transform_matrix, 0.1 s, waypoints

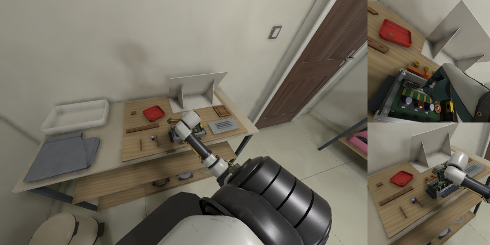R 468 -399 68, 9 -7 -99, 83 -54 11, 0, tips 15 40 124, 17 53 126, 6 45 63, -10 43 56, -22 42 51. Base. Head -39 45. Camera 68 -55 658, 52 -44 -73, -63 -78 2
matrix: 0.543 0.835 0.091 0.468 0.839 -0.540 -0.065 -0.399 -0.005 0.112 -0.994 0.068; gripper: 0.000; thumb: 0.015 0.040 0.124; index: 0.017 0.053 0.126; middle: 0.006 0.045 0.063; ring: -0.010 0.043 0.056; little: -0.022 0.042 0.051
base: 0.000 0.000 0.000
head: -0.681 0.792

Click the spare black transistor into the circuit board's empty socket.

matrix: 0.544 0.834 0.091 0.467 0.839 -0.542 -0.055 -0.398 0.003 0.106 -0.994 0.058; thumb: 0.022 0.073 0.106; index: 0.024 0.019 0.105; little: -0.021 0.041 0.052
head: -0.675 0.791
